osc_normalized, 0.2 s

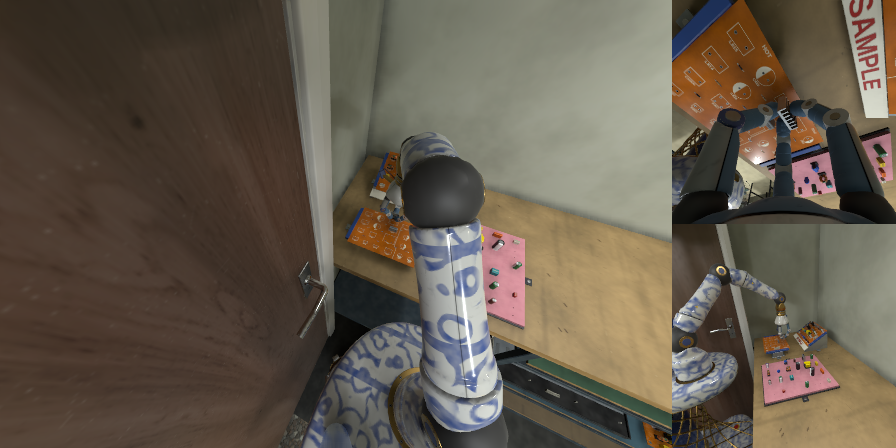R 526 216 65, -1 -1 -100, 50 -87 0, 11, tips 0 -13 146, 14 8 147, -11 6 147. Base. Camera 6 183 677, 53 25 -81, 43 -90 0

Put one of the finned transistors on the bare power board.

[-0.004, -0.009, -0.032, 0.000, 0.000, 0.000, 1.00, 0.000, 0.000, 0.000, 0.000, 0.000, 0.000, 0.000, 0.000, 0.000, 0.000, 0.000, 0.000]
